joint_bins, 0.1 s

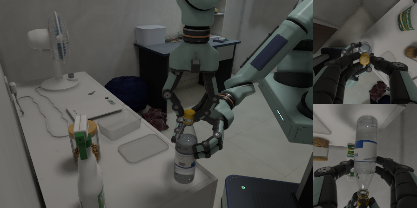R joints -80 78 -37 101 7 -53 -44, 517 426 123, 54 77 -34, -82 58 0, 52, tips 0 -38 176, 15 37 177, -15 36 177. L joints -12 17 -33 101 -30 69 155, 520 429 229, 0 0 -100, 99 13 0, 19, tips 0 24 176, 15 -20 178, -15 -15 177. Torso joints 517. Camera 511 961 510, 16 -88 -45, -98 -18 1

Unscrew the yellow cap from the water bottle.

128 128 128 128 128 128 128 66 128 118 131 128 135 130 128 135 130 127 128 129 124 126 134 122 5 128 128 128 128 128 128 128 128 128 128
